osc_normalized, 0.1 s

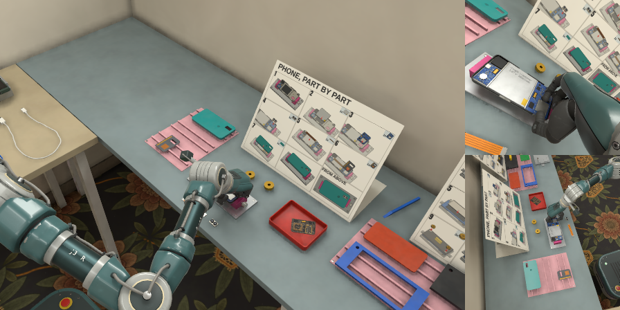R 542 -353 852, 1 7 -100, 100 -7 1, 10, tips 18 29 107, 18 63 108, 7 45 63, -10 43 56, -22 42 51. Base. Camera -52 -857 1798, 54 46 -71, 65 -76 0

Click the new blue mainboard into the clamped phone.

[0.001, -0.002, -0.008, 0.000, 0.000, 0.000, 1.00, 0.000, 0.000, 0.000, 0.000, 0.000, 0.000, 0.000, 0.000, 0.000, 0.000, 0.000, 0.000, 0.000, 0.000, 0.000, 0.000, 0.000, 0.000]
